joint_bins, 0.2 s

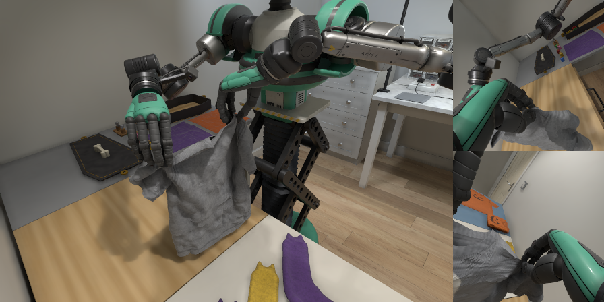R joints 64 10 -52 81 62 -53 -10, 567 143 1076, 20 36 -91, 44 80 41, 0, tips 16 43 123, 21 57 126, 4 55 125, -12 50 122, -27 52 109. L joints 69 79 -56 127 116 -58 -32, 378 149 1101, 6 -20 -98, -28 94 -20, 0, tips 16 -43 123, 22 -56 126, 4 -54 124, -12 -50 121, -28 -52 109. Torso joints 305. Base. Camera 770 536 1330, -59 -64 -50, -72 70 -5

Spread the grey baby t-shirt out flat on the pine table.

126 131 129 127 133 128 121 0 128 128 128 128 128 128 128 128 128 128 128 128 128 128 128 128 124 127 128 123 129 132 0 128 128 128 128 128 128 128 128 128 128 128 128 128 128 128 128 128 128 128
